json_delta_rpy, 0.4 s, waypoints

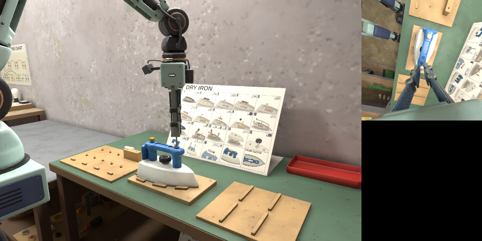R 428 -179 1017, 1 0 -100, 85 53 1, 13. Base. Camera -101 -629 1204, 75 62 -23, 63 -78 -2

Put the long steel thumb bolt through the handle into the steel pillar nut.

{"arm": {"position": {"x": 0.0, "y": 0.2, "z": -24.2}, "rotation": {"roll": 0.0, "pitch": -0.1, "yaw": 0.0}, "grip": 0.00}}
